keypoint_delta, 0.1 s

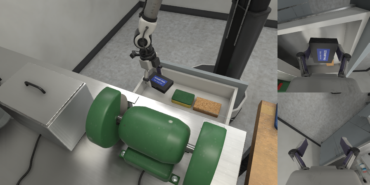R -144 343 1097, 0 100 0, 30 0 -95, 96. L 3 660 603, 16 98 -14, 65 0 76, 73. Camera 1521, -8 78 62, 99 11 0

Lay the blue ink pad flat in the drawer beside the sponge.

R500500500 L499531498486501507521500506
